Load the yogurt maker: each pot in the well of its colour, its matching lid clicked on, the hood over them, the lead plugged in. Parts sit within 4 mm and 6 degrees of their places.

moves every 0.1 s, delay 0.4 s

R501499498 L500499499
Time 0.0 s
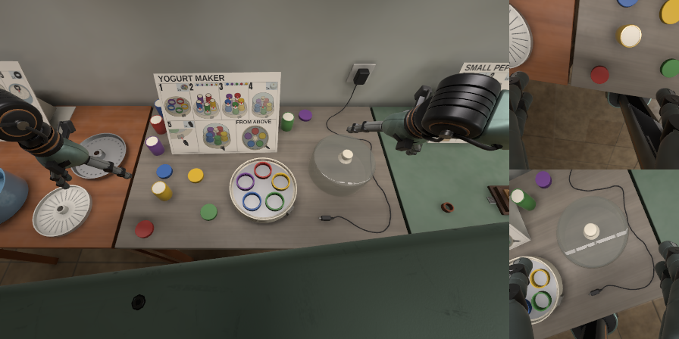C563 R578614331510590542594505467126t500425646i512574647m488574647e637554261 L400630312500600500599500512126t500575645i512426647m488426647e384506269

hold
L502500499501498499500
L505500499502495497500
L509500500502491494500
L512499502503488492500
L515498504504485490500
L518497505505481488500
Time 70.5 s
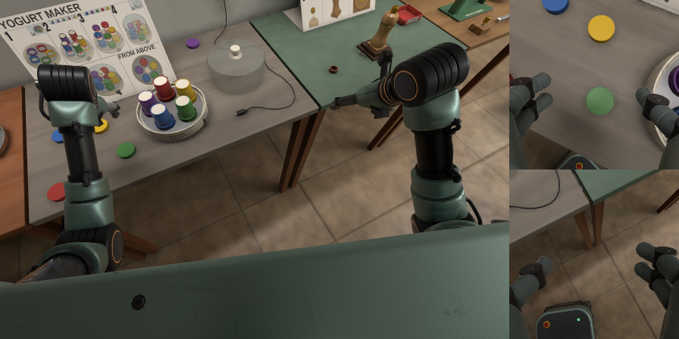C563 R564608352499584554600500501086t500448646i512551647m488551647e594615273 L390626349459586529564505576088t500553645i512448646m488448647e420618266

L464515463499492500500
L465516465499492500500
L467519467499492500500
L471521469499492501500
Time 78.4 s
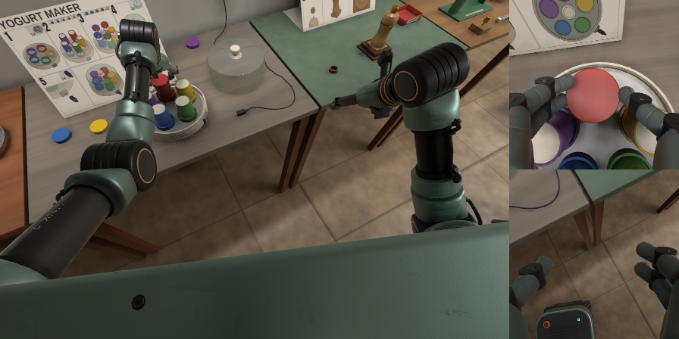C563 R564608351499584554600500501086t500448646i512551647m488551647e594615272 L422631404478586545595508531048t500534645i512472646m488465647e439592298

Lt500501500i500499500m500499500
L500497498t500502500i500498500m500498500
L500496498t500503500i500496500m500497500
L499495498t500504500i500495500m500496500
L498490498t500511500i500484501m500489500
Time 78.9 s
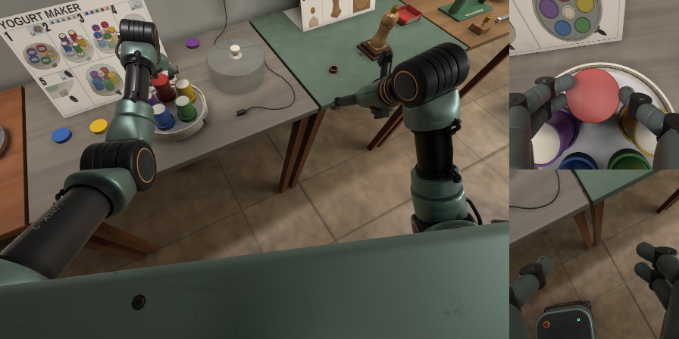C563 R564608351499584554600500501086t500448646i512551647m488551647e594615272 L422631404478586545595508531048t500534645i512472646m488465647e439592299

L495487497m500492500
L483488492i500488500
L472493487
L472501487
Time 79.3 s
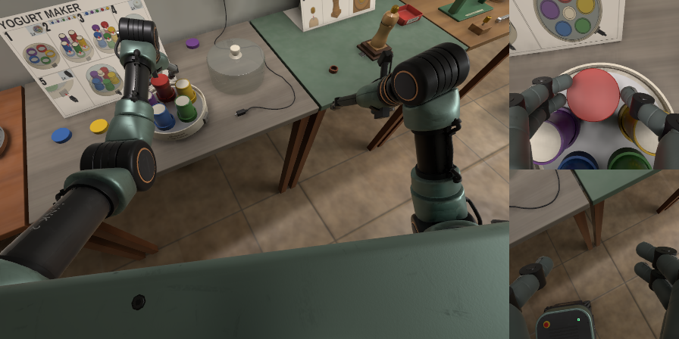C563 R564608351499584554600500501086t500448646i512551647m488551647e594615272 L422630404478586545595508531054t500537646i512469646m488462647e439592299

L481506491i500499500
L491510495
L498513498
L500518498
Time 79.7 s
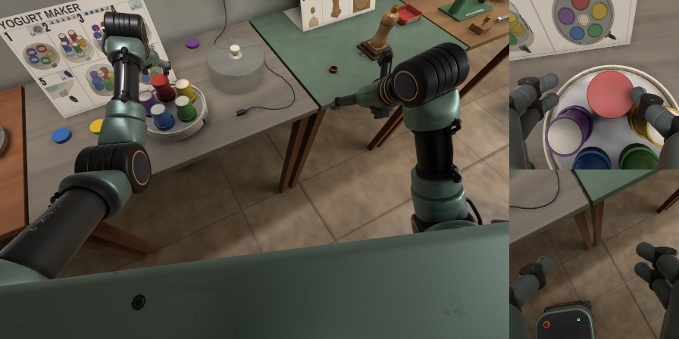C563 R564608351499584554600500501086t500448646i512551647m488551647e594615272 L417626402478586545595508531074t500546646i512456647m488455647e435594297

L500523498
L499523498
hold
Lt500502501
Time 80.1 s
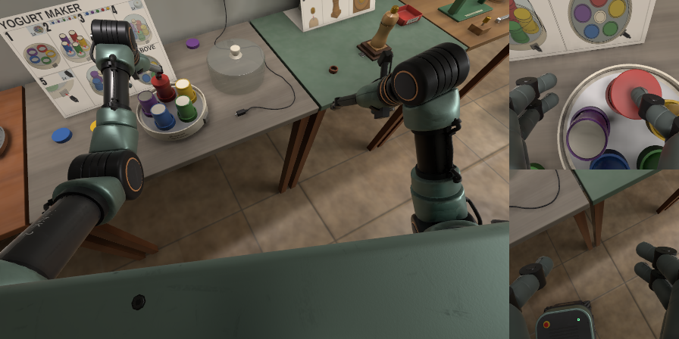C563 R564608352499584554600500501086t500448646i512551647m488551647e594615273 L410628400478586547595507531076t500547645i512454646m488454647e432596296

Lt500502502
L498518497t500506502i500497500m500497500
L498507497t500510502i500494500m500494500
L498495497t500511501m500494500
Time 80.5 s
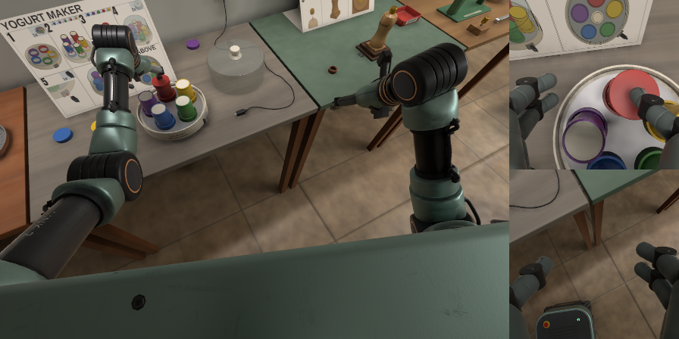C562 R564608352499584554600500501086t500448646i512551647m488551647e593616274 L410629402480585549595504531074t500546644i512454646m488454647e431597297

L498488493t500511500
L497482486
L493480471t500499500
L488483459t500496500
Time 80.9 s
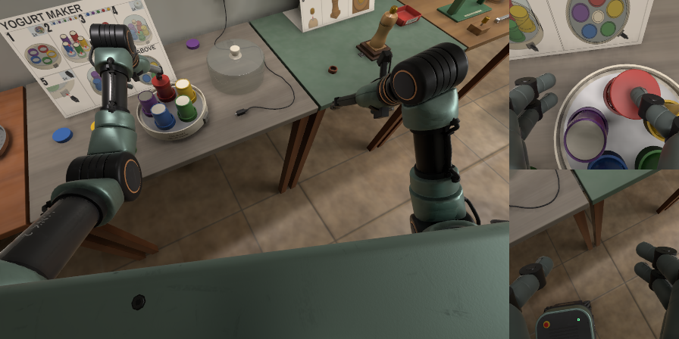C563 R564608352499584554600500501086t500448646i512551647m488551647e593616274 L410629401480585548595504531079t500548646i512452647m488452647e431597296

L485494453
L484504452
L484515453
L485522455
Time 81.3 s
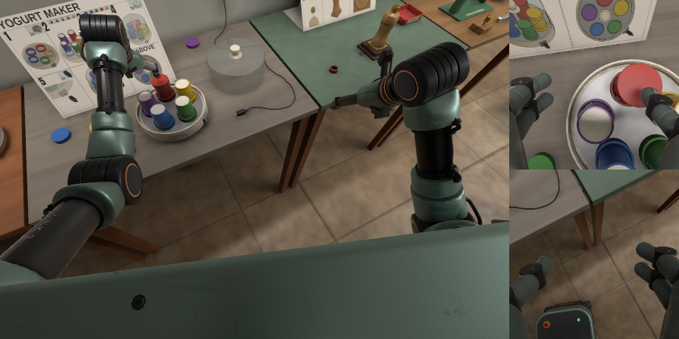C563 R564608351499584554600500501086t500448646i512551647m488551647e594615272 L409623393478586546595508531092t500558646i512449647m488448647e431600292

L487529458
L488532462
L489534466
L490534471
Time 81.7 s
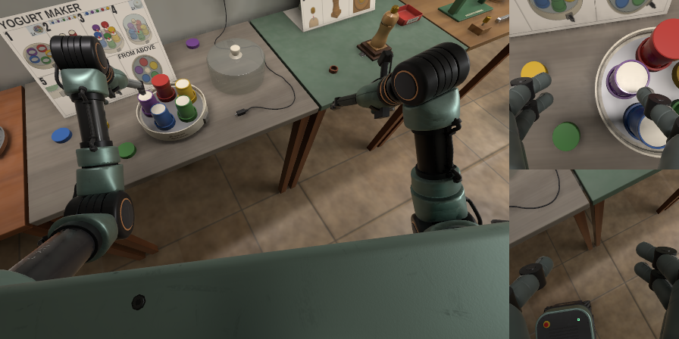C563 R564608351499584554600500501086t500448646i512551647m488551647e594615272 L403624374478586546595508531089t500554646i512449647m488448647e424612278

L493528479
L497520487
L499511493
hold
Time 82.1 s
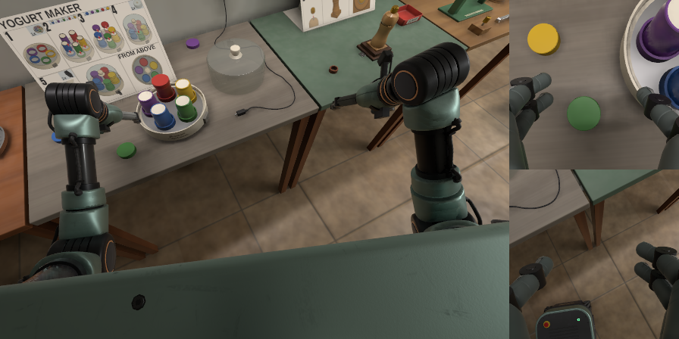C563 R564608352499584554600500501086t500448646i512551647m488551647e594615273 L397637358478586546595508531089t500554646i512448647m488448647e416620259

hold
hold
L500508498t500492500i500509500m500508500
L500517496t500488500i500512500m500511500
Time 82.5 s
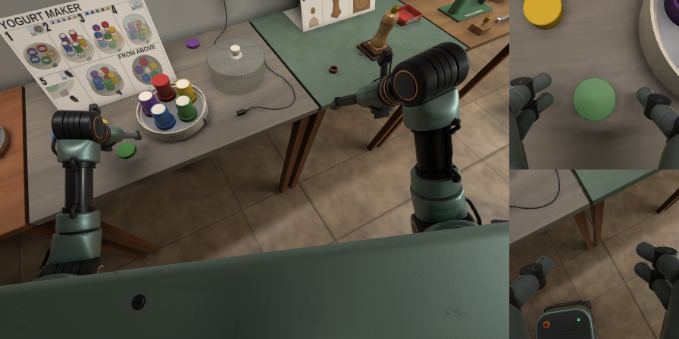C563 R564608352500584554600500501086t500448646i512551647m488551647e594615273 L395647352478586545595508531089t500554646i512448647m488448647e414622250

L500520496i500512500m500511500
L500515497t500493500i500512500m500512500
L500509498t500496500i500512500m500512500
R500499499 L500503499t500496500i500512500m500512500
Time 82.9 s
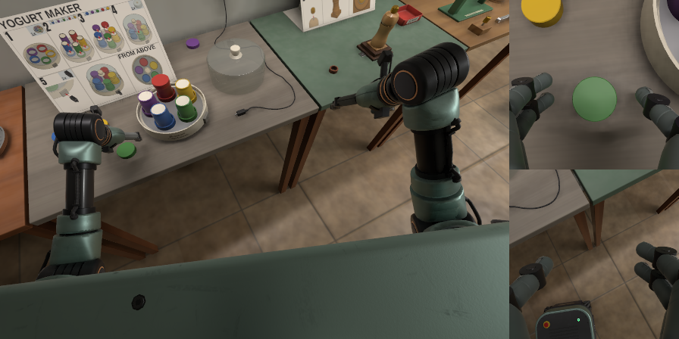C563 R564608352499584554600500501086t500448646i512551647m488551647e594615273 L395649351478586545595508531082t500551646i512452647m488451647e414622250

Lt500491500i500512500m500512500
L499500499t500489500i500505500m500505500
Lt500500499i500505500m500500499
Lt500498499i500501500m500505499
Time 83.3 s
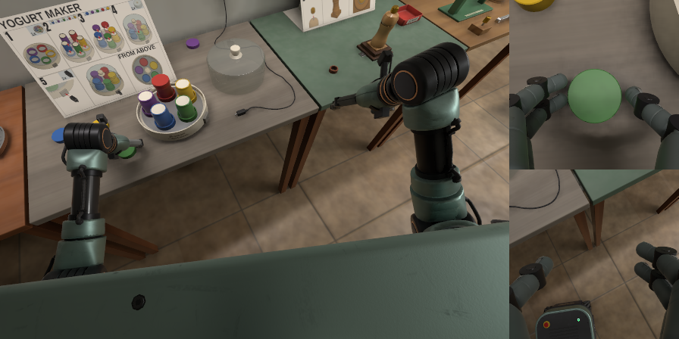C563 R564608352500584554600500501086t500448646i512551647m488551647e594615273 L395655351478586545595508531061t500542646i512465647m488464647e415623247

Lt500494499i500504499m500511498
Lt500488498i500507498m500513497
L501498499t500487498i500507498m500513497
L503490500t500487498i500507498m500514497
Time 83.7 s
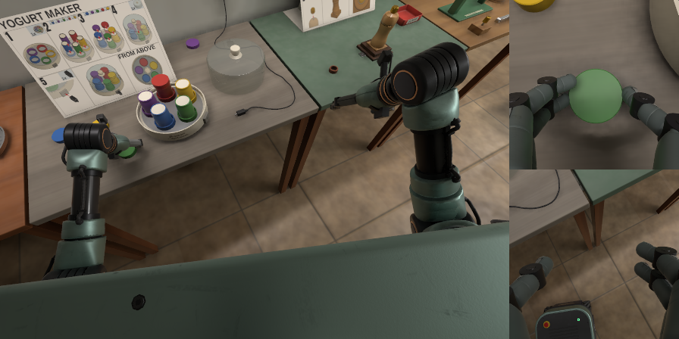C563 R564608352500584554600500501086t500448646i512551647m488551647e594615273 L395655351478586545595508531050t500538646i512475647m488467647e415623247

L506478502500501500500
L514466505500507500500i500508498
L522460507500512500500
L528457511500515500500
L532457514500516500500
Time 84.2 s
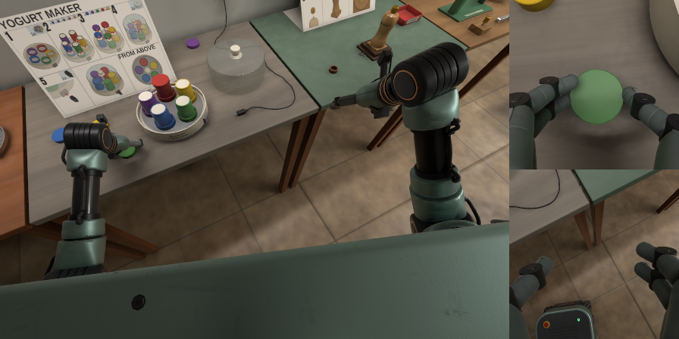C563 R564608352500584554600500501086t500448646i512551647m488551647e594615273 L396654351478586545595508531048t500537646i512476646m488469647e415623247

L534462515500516500500
L537464518500516500500
L538469521500516500500
L539474524500516500500
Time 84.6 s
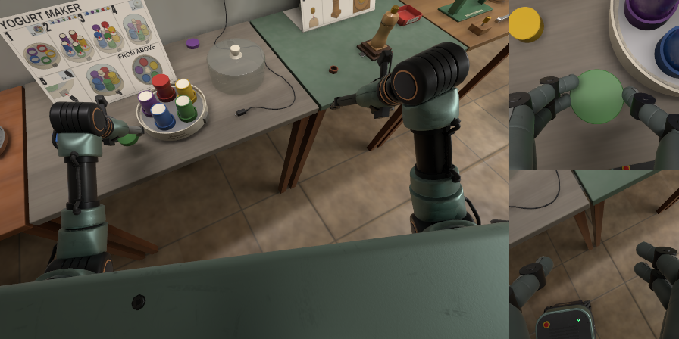C563 R564608352500584554600500501086t500448646i512551647m488551647e594615273 L404638354485586548598508517048t500538646i512477646m488470647e417622255

L541482528500516499500
L540491531500516499500
L538502533500516500500
L532511530501514500500
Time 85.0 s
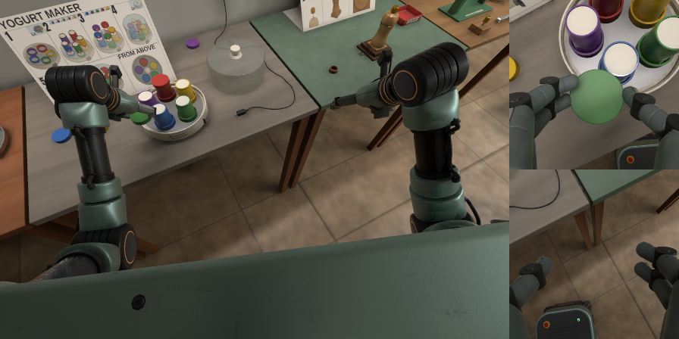C563 R564608352500584554600500501086t500448646i512551647m488551647e594615273 L420623362496586550599509493048t500538646i512477646m488470647e428619268

L521516519501510500500
L510517510501506500500
L503511503
hold
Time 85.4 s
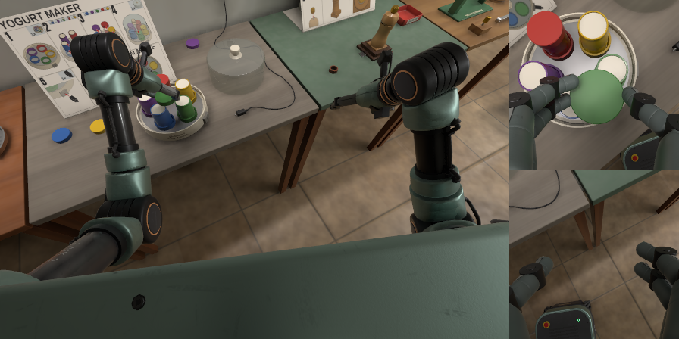C563 R564608352500584554600500501086t500448646i512551647m488551647e594615273 L437620376508587549595508469048t500538646i512477646m488470647e440612280

hold
hold
L497503499
L496507500
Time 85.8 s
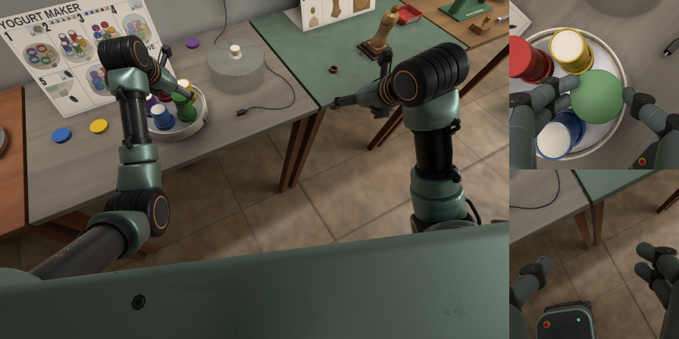C563 R564608351499584554600500501086t500448646i512551647m488551647e594615272 L443626381513586549591509460048t500538646i512477646m488470647e443611282

L497509500
L499509499
L499508498
L500506498
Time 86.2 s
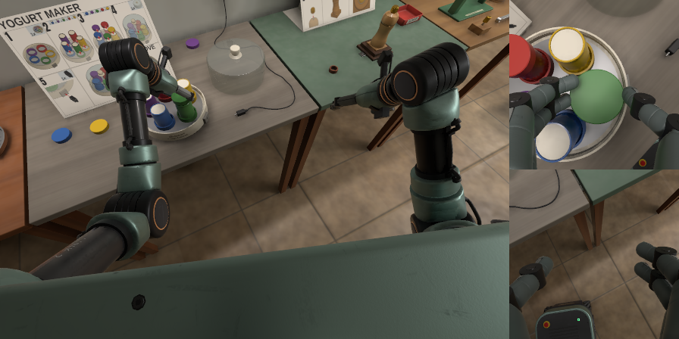C563 R564608351499584554600500501086t500448646i512551647m488551647e594615272 L443627382513586549591509460048t500538646i512477646m488470647e443611282

L500504499
hold
hold
hold
